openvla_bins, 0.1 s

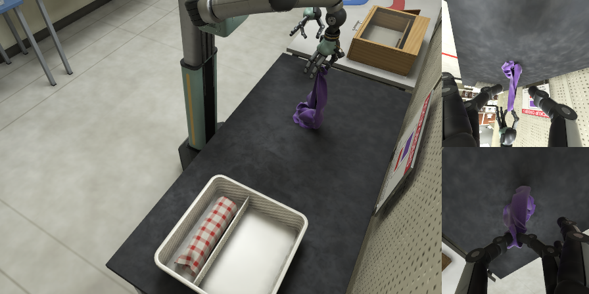R 451 -343 1421, 4 67 74, -91 32 -24, 3, tips 0 -12 143, 23 78 145, 0 8 144, -23 77 145. L 470 -580 1687, -2 100 6, 100 2 -2, 44, tips 0 32 145, 23 -101 131, 0 -30 147, -23 -103 129. Base. Camera 1147, 0 -65 -76

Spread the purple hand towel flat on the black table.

124 118 112 127 123 123 0 128 128 128 128 128 128 128 128 128 128 128 128 128 128 128 128 128 128 91 128 128 128 128 128 128 128 128 128 128 128 128 128 128 128
